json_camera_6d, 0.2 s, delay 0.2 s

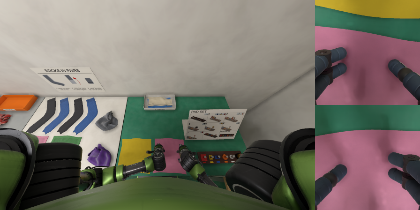R 178 387 820, 0 54 84, -2 84 -54, 55, tips 0 -36 146, 12 35 147, -12 35 147. L 9 382 825, 0 54 84, 0 -84 54, 55, tips 0 37 146, 12 -36 147, -12 -35 147. Base. Head 0 58. Camera 1730, 0 -53 -85
{"right": {"position": [0.178, 0.387, 0.820], "rotation": [1.000, 0.016, -0.009, -0.019, 0.838, -0.545], "gripper": 0.055, "thumb": [0.000, -0.036, 0.146], "index": [0.012, 0.035, 0.147], "middle": [-0.012, 0.035, 0.147]}, "left": {"position": [0.009, 0.382, 0.825], "rotation": [-1.000, -0.005, 0.000, 0.004, -0.842, 0.539], "gripper": 0.055, "thumb": [0.000, 0.037, 0.146], "index": [0.012, -0.036, 0.147], "middle": [-0.012, -0.035, 0.147]}, "base": [0.000, 0.000, 0.000], "head": [0.001, 1.013]}

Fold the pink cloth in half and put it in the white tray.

{"right": {"position": [0.177, 0.391, 0.826], "rotation": [1.000, 0.017, -0.009, -0.019, 0.838, -0.545], "gripper": 0.055, "thumb": [0.000, -0.036, 0.146], "index": [0.012, 0.036, 0.147], "middle": [-0.012, 0.035, 0.147]}, "left": {"position": [0.008, 0.385, 0.829], "rotation": [-1.000, -0.001, 0.007, 0.004, -0.842, 0.539], "gripper": 0.056, "thumb": [0.000, 0.037, 0.146], "index": [0.012, -0.036, 0.147], "middle": [-0.012, -0.036, 0.147]}, "base": [0.000, 0.000, 0.000], "head": [0.001, 1.013]}
